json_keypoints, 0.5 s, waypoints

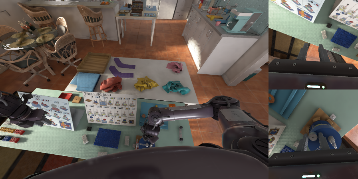R 253 -119 135, 0 0 -100, -87 -50 0, 31. L 369 450 322, 0 0 -100, 4 -100 0, 31. Base. Camera 128 -9 853, 60 -9 -79, -15 -99 0
{"right": {"points": [252.3, -119.3, 254.8, 274.7, -106.6, 134.9, 230.6, -131.8, 134.8]}, "left": {"points": [368.7, 450.2, 442.5, 370.3, 425.1, 322.4, 368.1, 475.9, 322.5]}, "base": [0.0, 0.0, 0.000]}

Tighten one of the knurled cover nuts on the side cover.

{"right": {"points": [252.6, -119.0, 254.6, 251.0, -93.6, 134.6, 254.2, -144.3, 134.6]}, "left": {"points": [369.0, 450.4, 442.3, 370.5, 425.2, 322.2, 368.3, 476.0, 322.3]}, "base": [-0.1, 0.0, 0.000]}
